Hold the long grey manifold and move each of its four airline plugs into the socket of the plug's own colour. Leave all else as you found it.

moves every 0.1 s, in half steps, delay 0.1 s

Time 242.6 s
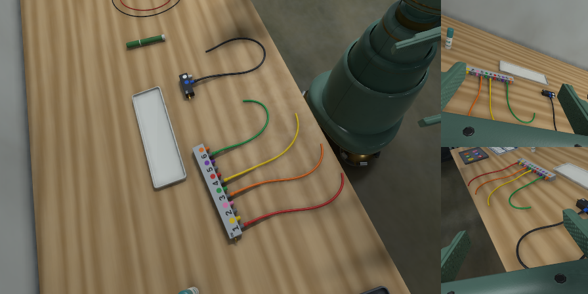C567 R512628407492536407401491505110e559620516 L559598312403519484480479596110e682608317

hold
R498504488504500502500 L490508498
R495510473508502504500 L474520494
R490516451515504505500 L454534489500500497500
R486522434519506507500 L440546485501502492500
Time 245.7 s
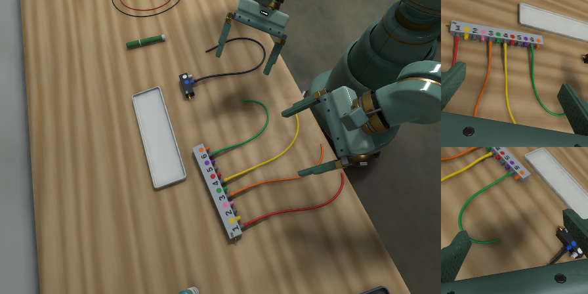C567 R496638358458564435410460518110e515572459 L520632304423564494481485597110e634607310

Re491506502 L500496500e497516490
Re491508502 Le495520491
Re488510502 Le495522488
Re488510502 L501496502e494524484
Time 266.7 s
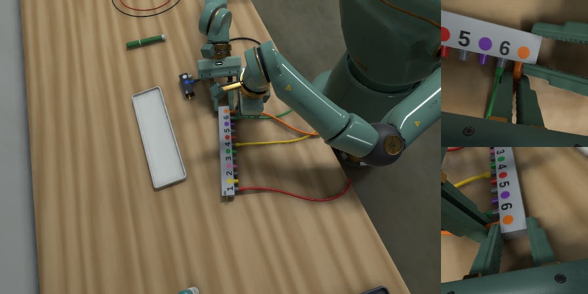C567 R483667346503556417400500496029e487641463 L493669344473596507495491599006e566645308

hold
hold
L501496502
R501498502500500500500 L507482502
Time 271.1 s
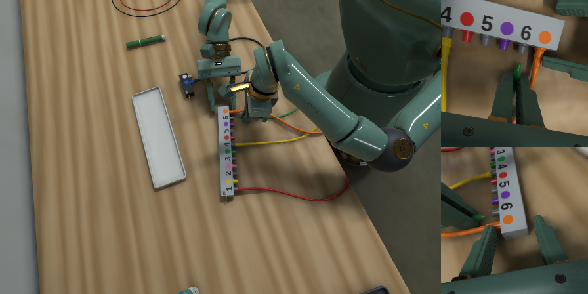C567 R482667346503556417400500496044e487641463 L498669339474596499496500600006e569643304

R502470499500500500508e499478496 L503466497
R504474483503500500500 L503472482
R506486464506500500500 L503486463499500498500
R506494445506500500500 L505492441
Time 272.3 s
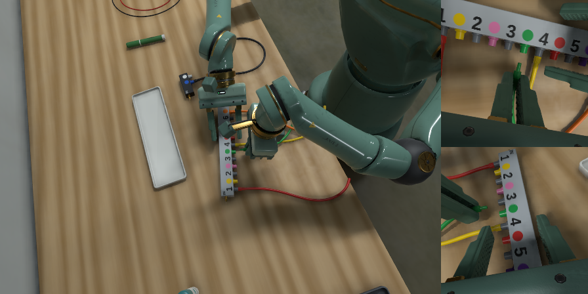C567 R485663323502564423400500497052e491634436 L499664314474597498496501600006e576642297

hold
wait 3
R500498500
hold
hold
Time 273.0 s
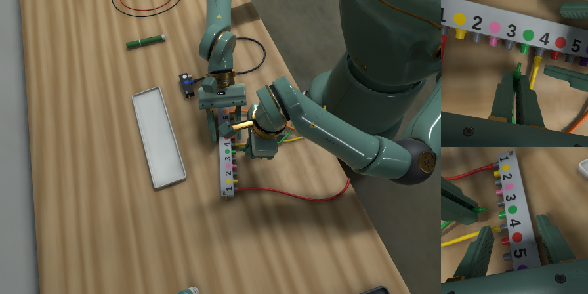C567 R484663322502564423400500497052e491634436 L499664314474597498496501600006e576642297

R501498502
hold
R501504502500498500500 L500504500
R501512502 L499514498503498500500
R500518500 L496520501
R500518500 L497518503
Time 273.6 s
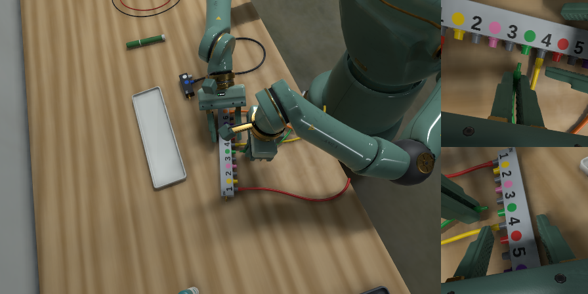C567 R484666323503564423400500496052e491635436 L498667314474597499495499600006e576644297

R501512502 L497510505
R501504502 L495504507
R501500502 L496502508
hold
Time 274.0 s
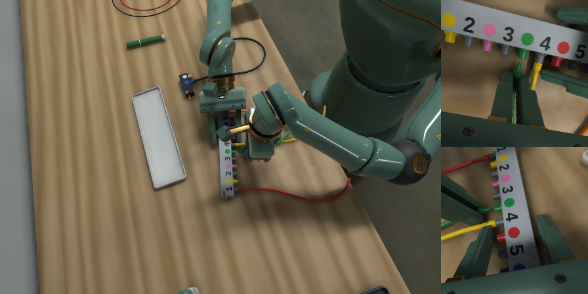C567 R484668323503564423400500496052e491637436 L497669315474597499495499600006e575645298

L501498502
hold
R501498502500500500460
R501498502500500500460
R500498500500500500460
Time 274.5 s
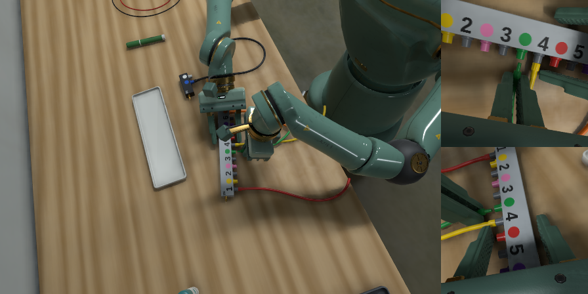C567 R484668323503564423400500496040e491637436 L497669315474597499495499600006e575645298

R500498500500500500490
R503498500500500500490
R503498500500500500490
hold
R501498502
hold
L500498500
L499498498
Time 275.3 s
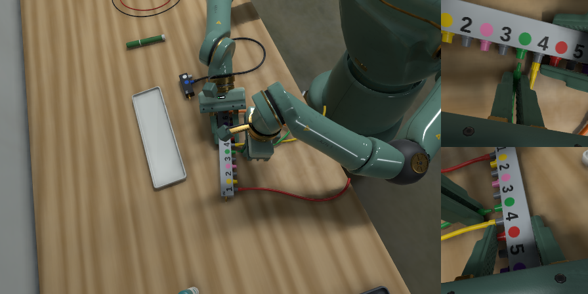C567 R484668323503564423400501496040e491637436 L497669315474597499495499600006e575645298

L496498498
L494498500
R503498500500498500500 L492498499
R506498500500496500500 L490498501
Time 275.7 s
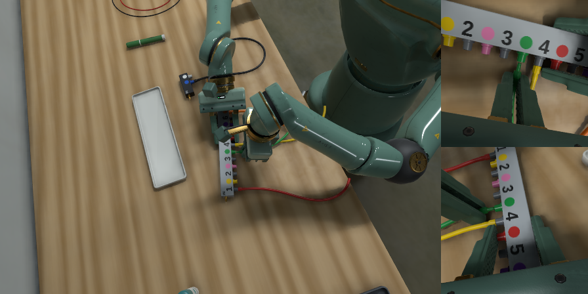C567 R484668323503564423400500496040e491637436 L496669315474597500495499600006e574645299

R511498501500494497500 L489496499
R514498501500492497500 L486496499
R518500500500490497500 L483496499
R523500499500488497500 L484496500
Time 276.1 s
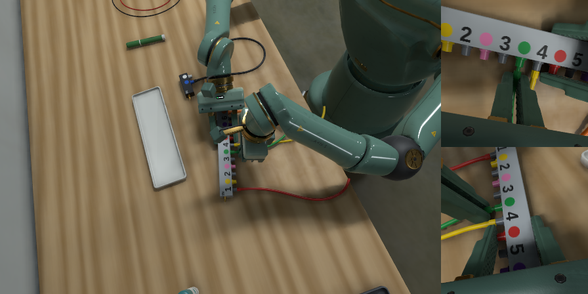C567 R484668323504564423400501495040e491637436 L494669315475597500495499600006e572645301

R521500500 L487496500
L492496499
R521498500500492497500 L500496500
R513498502500500500500 L508498501
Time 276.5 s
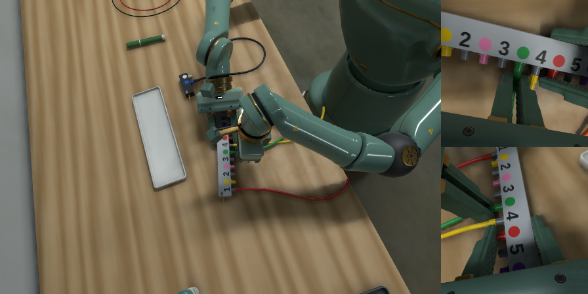C567 R483668323504564423400500495040e491637436 L493669315476597499495499600006e571644301

R505498503501504502500 L511500501
R500498503
hold
L503498500
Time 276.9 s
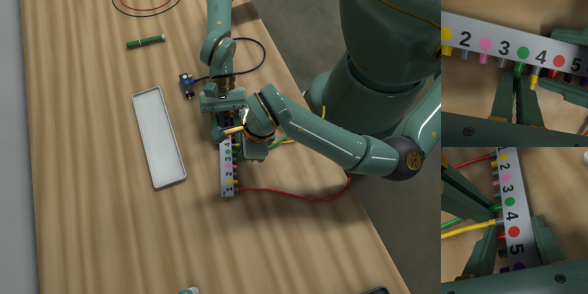C567 R485668323503564423400500496040e491637436 L494669315474596499495499600006e573645300

hold
R496498501500502503512 L503498500500500500510
L503498500500500500504
R500498500500502500500
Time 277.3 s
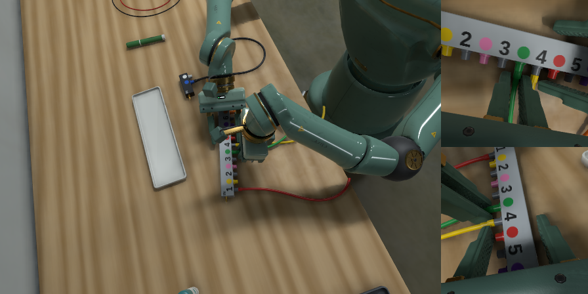C567 R484668323502564423400499496052e491637436 L494669315474596500495499600010e573645300

R501498502 L503498500
R503490500 L503490500
R504474502500498500500 L506474500
R504468507 L504468507
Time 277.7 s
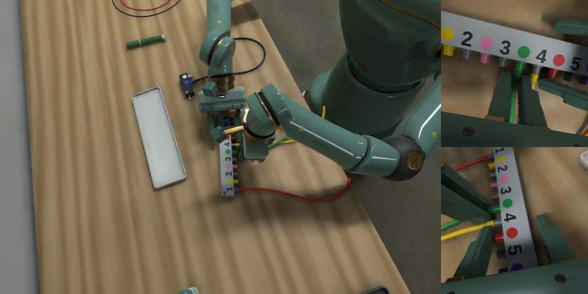C567 R484665323503564423400500496052e491635436 L495667315474597500495499600010e573644300

R501476517 L500476518
R503490521 L498488525
R501498520 L498496523500502500500
R502500514500502500500 L500498516
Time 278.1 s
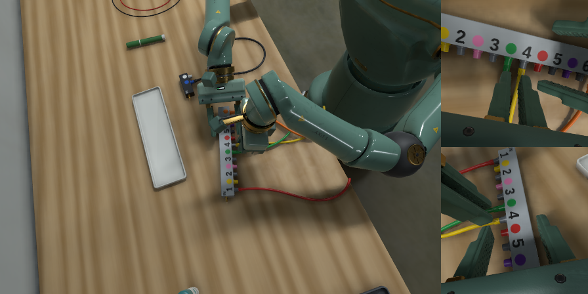C567 R484663326503564423400500496052e490634440 L494664319474597500496499600010e571641301

L499500508
hold
hold
L503498500
R501502502 L503502500
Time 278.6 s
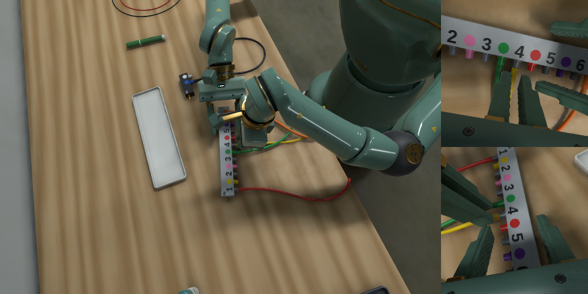C567 R484663327502564423400500497052e490634441 L494664320474597500496499600010e571641301

R501512502500498500500 L501512502
R501518502 L500520500500498503500
R500520500 L500520500
R503516500 L503514500500500500500
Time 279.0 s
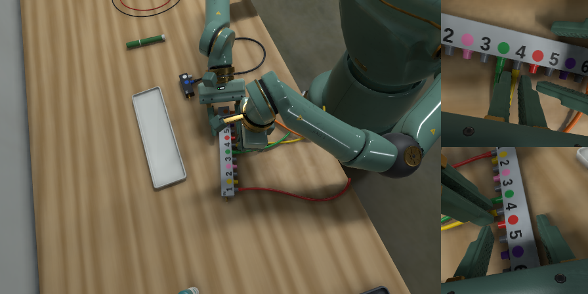C567 R484666327503564423400500496052e490636441 L494668320473596500495499600010e572644301

R503508500 L501508502
L501504502
R500500500
hold
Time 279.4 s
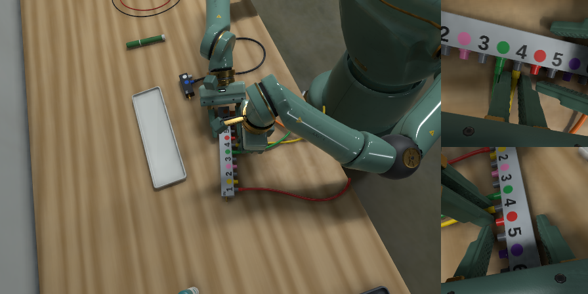C567 R484668327503564423400500496052e490637441 L494669320473596500495499600010e572645301

hold
R501498502500500500460 L500498500500500500490
R501498502500500500460
R501498502500500500460
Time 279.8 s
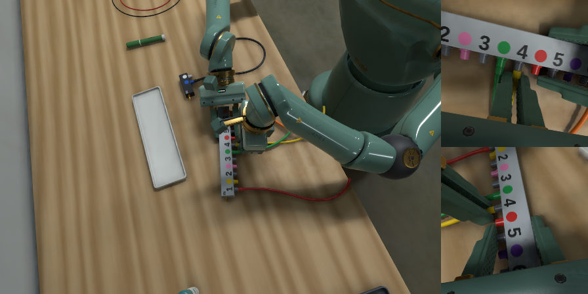C567 R484668327503564423400500496040e490637441 L494669320473596500495499600006e572645301

hold
R501498502501502502500 L503498500
R498496501501504502500 L507498499
R494498502501504502500 L511498501
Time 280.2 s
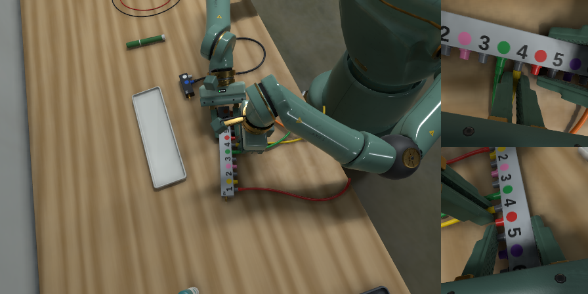C567 R485668327502564423400500497040e490636440 L495669319473596500495499600006e572645300

R491498502500506503500 L514500501
R488498505 L517500501
L521498500
R502498499500498500500 L517498501
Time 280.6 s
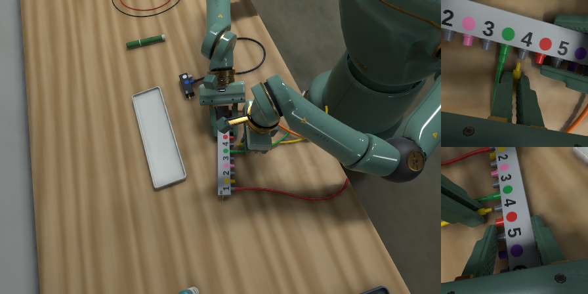C567 R483668327500564423400499499040e490636441 L497669320473596500495499600006e574646298

R507498499500494497500 L511498501
R508498501 L507498502
R506498500500498500500
hold
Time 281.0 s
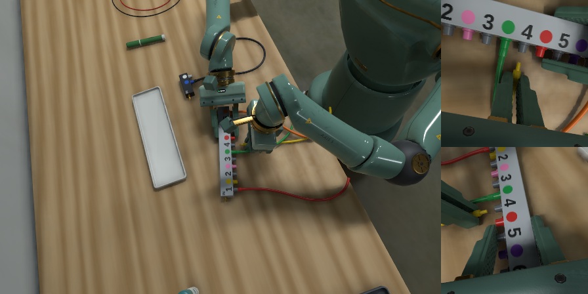C567 R484668327503564423400500497040e490637441 L499669320473596500495499600006e575646298

hold
R501498502500500500512
hold
L502498499
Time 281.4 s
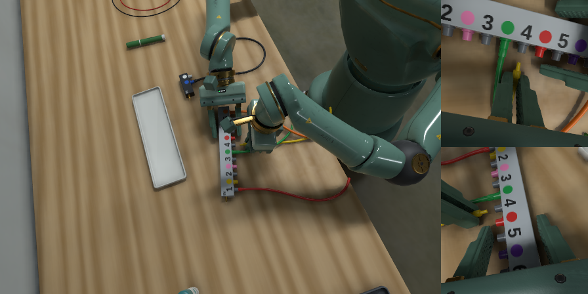C567 R484668327503564423400500496052e490637441 L499669320473596500495499600006e575646298

hold
R501494502 L503496500
R501482502 L501480502
R503470497 L502466499
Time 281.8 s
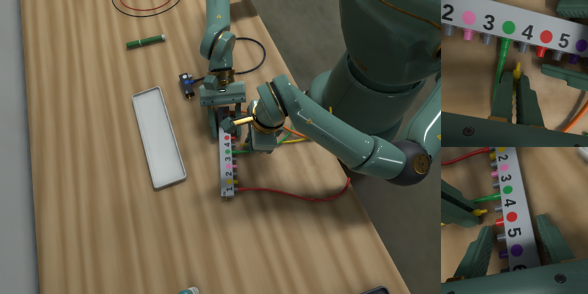C567 R484666327503564423400500496052e490636441 L499668320473596500495499600006e575644297

R504472483 L503470485
R503486466 L504486468
R503492445 L504494446e509506492
R506492432 L505494435
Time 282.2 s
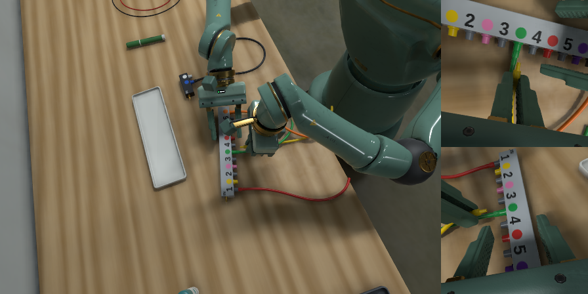C567 R485663320503564424400500496052e492634433 L499664313473596500495499600006e576643296

R506496427 L506498430
R504502428 L506502432
R502504446 L503504451
R503502466 L503502469
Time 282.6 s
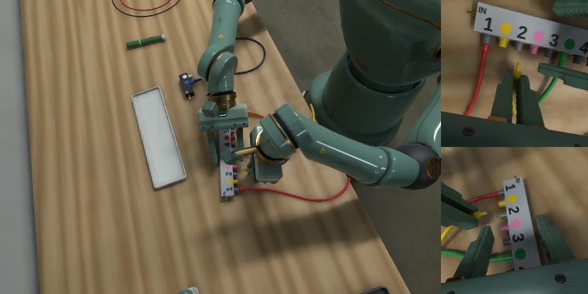C567 R485663305503565424400500496052e501635417 L500664299473596500496499600006e579644295

R501500486 L502500487
hold
hold
hold
hold
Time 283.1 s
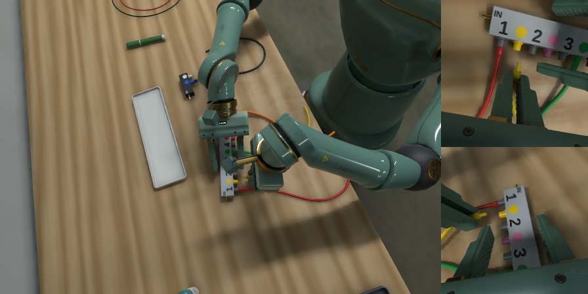C567 R485663303503564423400500496052e502635415 L500665297473596500495499600006e579644294

hold
R501508502 L498508501
R501516502 L496518501499502498500
R500518500 L494520500
R500514500 L494514500500500500500
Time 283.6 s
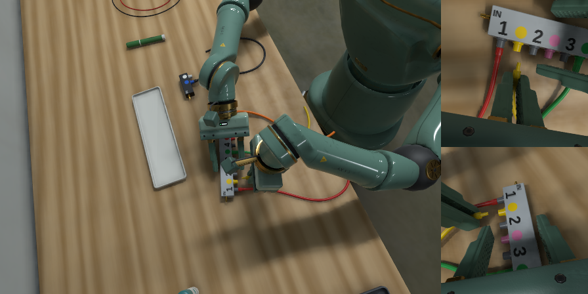C567 R485666303503564423400500496052e502637415 L499667297474597499496500600006e578646295

R501508502 L496506495
L496502493
R501500502
hold
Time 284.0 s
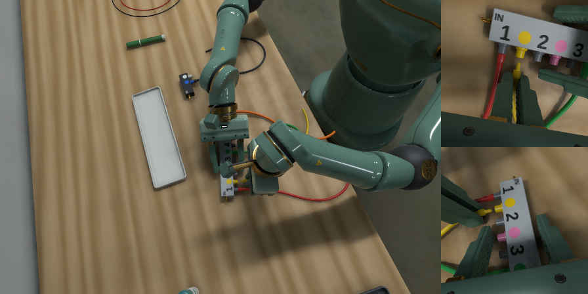C567 R485668303503564423400500496052e502637415 L498669296474597500496499600006e578646296

hold
R501498502500500500460
R501498502500500500460
R500498500500500500460
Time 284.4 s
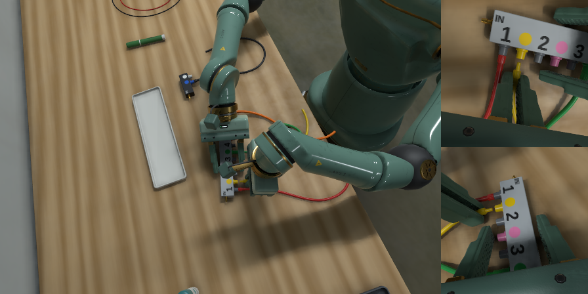C567 R485668303503564423400500496040e502637415 L498669296474597500496499600006e578647296

R500498500500500500490
R501498502500500500490
R503498500500500500490
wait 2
R501498502
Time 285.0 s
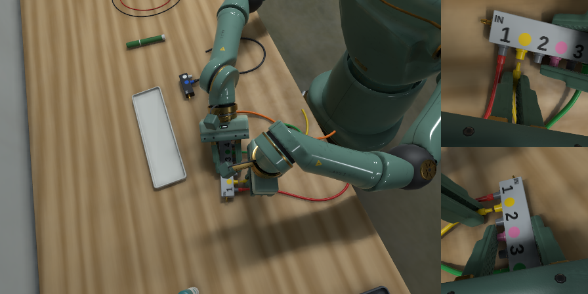C567 R485668303503564423400500496040e502637415 L498669296474597500496499600006e578647296

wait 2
L497498500
L492498499
R504498502502498499500 L489498499
R508498501502496499500 L489496499500500500500
R513498500500494497500 L487496500
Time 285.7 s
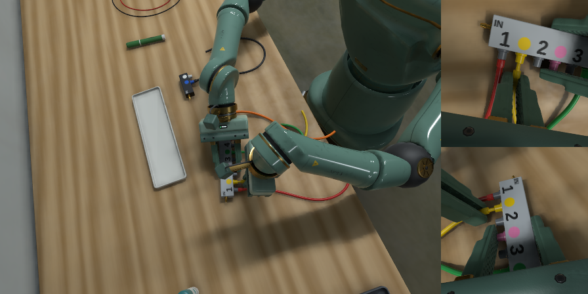C567 R485668303503564423400500497040e502637415 L496669296474597500496499600006e576646297

R517498501500490497500 L484496500
R521498500500488497500 L484496500
R526498499502488496500 L486496502
hold
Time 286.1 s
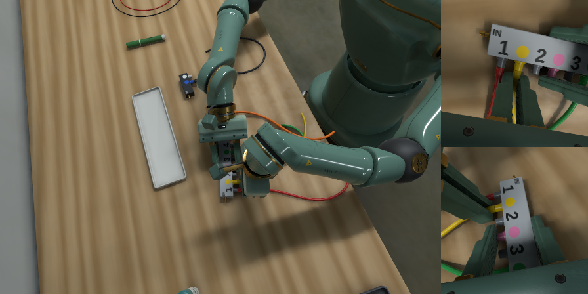C567 R484668303504564423400501495040e502638414 L494669296476597500496499600006e573645299

R524498501500492497500 L494496502
R517498501500498500500 L504498502
R508498504501502502500 L511500504
R503498503501502502500 L510500502
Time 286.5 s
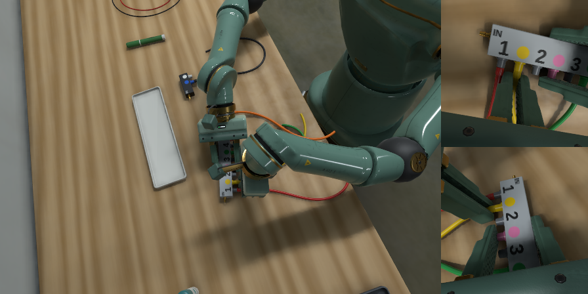C567 R485668303503564423400500496040e502637415 L495669295475597500496499600006e575646298

hold
R496498501 L504498502
hold
L503498500500500500510
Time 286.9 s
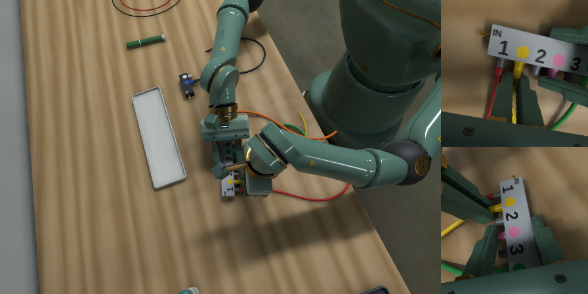C567 R486668303503564423400500496040e502637415 L495669296474597500496499600006e575646298

L503498500500500500504
L504496499499500498500
L506482500
R503498500 L504468499
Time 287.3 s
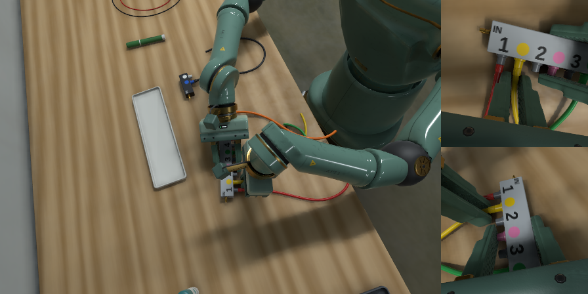C567 R485668303503564423400500497040e502637415 L496669296474597500496499600010e575645298

L504470489
L502482480
R501498502 L500492479
L499498483
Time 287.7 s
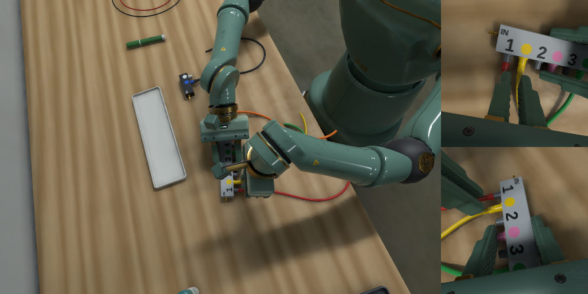C567 R485668303502564423400500497040e502637415 L496664293474597500496499600010e575642298

L499500490
hold
hold
hold
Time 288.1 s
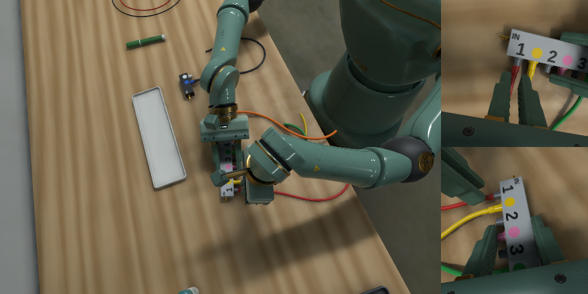C567 R485668303502564423400500497040e502637415 L496664291474597500496499600010e575642298

L500506500
L497514500
L497518500
L500518500
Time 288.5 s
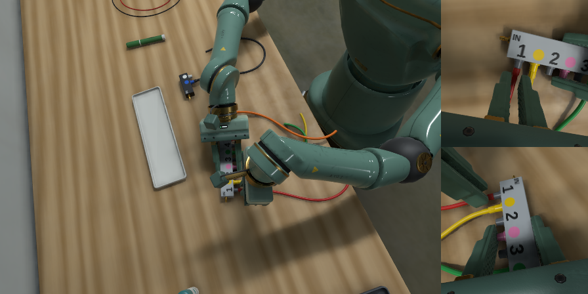C567 R485668303502564423400500497040e502637415 L495667291474597500496499600010e575643298

L501512502
L501504502
L501500502
L501500502498500501490
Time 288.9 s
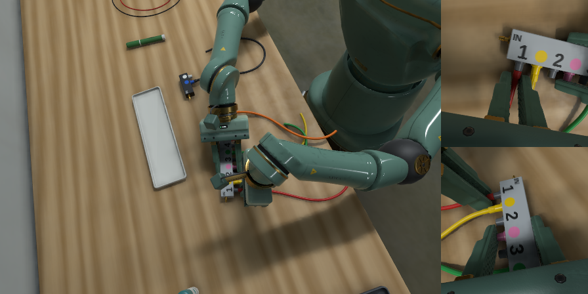C567 R485668303502564423400500497040e502637415 L495669291474597500496499600010e575645298

hold
hold
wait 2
R498498501501502502500 L504498502
R494498502501506502500 L508500504
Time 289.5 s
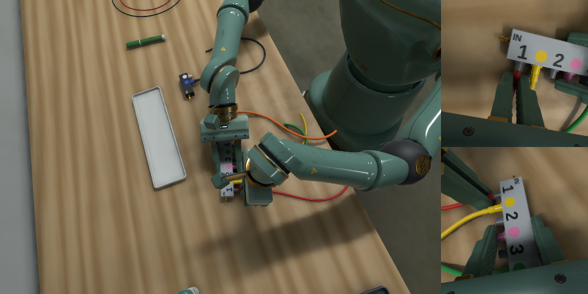C567 R485668303502564423400500497040e502637415 L495669291474596499496500600006e575645298

L513500502
R488498502500508503500 L517500501
L520500502
R498498501501502502500 L520498502
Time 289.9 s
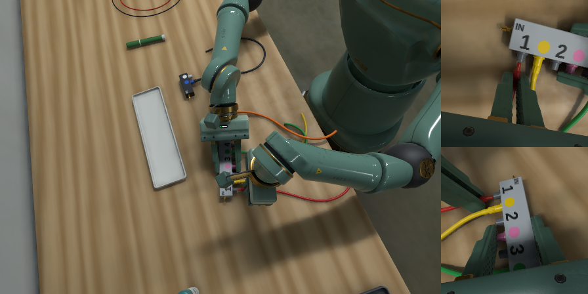C567 R484668303499564423400499501040e502637416 L498669291474596499496500600006e578646296

R507498499502496499500 L513496500
R510498499500492497500 L508498501
hold
R504498502
